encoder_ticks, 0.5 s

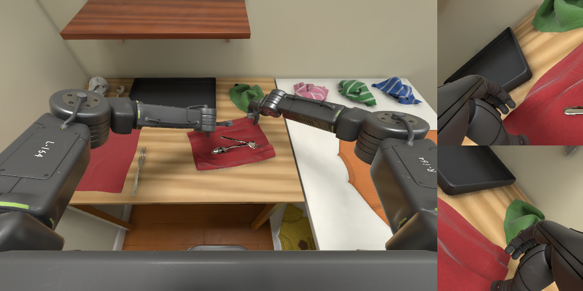R joints 68 29 -96 67 50 -36 46, 645 -144 903, 0 1 -100, 97 24 1, 39, tips 13 13 105, 17 65 106, 3 65 105, -11 65 102, -23 68 92. L joints 76 16 -113 79 38 -63 103, 582 49 903, 1 -1 -100, -97 -24 0, 39, tips 12 -13 105, 18 -65 106, 3 -65 105, -10 -66 102, -24 -68 92. Torso joints 846. Base. Head 0 57. Camera 125 -1 1502, 54 0 -84, 0 -100 0
2825,2381,950,2812,2619,1636,2571,39,13,13,105,17,65,106,3,65,105,-11,65,102,-23,68,92,2916,2224,762,2951,2483,1329,3222,39,12,-13,105,18,-65,106,3,-65,105,-10,-66,102,-24,-68,92,846,0,0,2048,2048,2699

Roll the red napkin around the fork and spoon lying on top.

2815,2342,946,2733,2664,1669,2508,58,13,5,105,17,74,106,3,74,105,-11,74,102,-23,76,91,2894,2200,762,2896,2482,1342,3215,58,12,-5,105,18,-74,106,3,-74,105,-10,-74,102,-23,-77,91,846,0,0,2048,2047,2699
